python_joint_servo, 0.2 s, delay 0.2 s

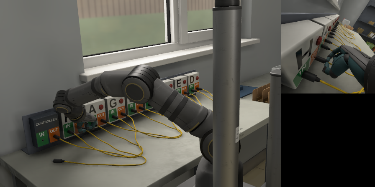R joints -38 45 -24 69 -29 69 136, 600 82 47, 42 -5 -91, -12 -99 1, 0, tips 14 30 90, 17 44 92, 5 38 53. Torso joints 449. Base. Camera -392 691 487, 71 -65 -25, -68 -73 -6
arm.servo_j([-0.663, 0.793, -0.426, 1.205, -0.499, 1.210, 2.379])
arm.gripper.move(0.000)
arm.move_thumb(0.014, 0.030, 0.090)
arm.move_index(0.017, 0.044, 0.092)
arm.move_middle(0.005, 0.038, 0.053)
torso.move(0.449)
base.move(0.000, 0.000, 0.000)

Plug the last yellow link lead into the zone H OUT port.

arm.servo_j([-0.627, 0.856, -0.415, 1.097, -0.481, 1.240, 2.346])
arm.move_thumb(0.016, 0.041, 0.084)
arm.move_index(0.018, 0.033, 0.085)
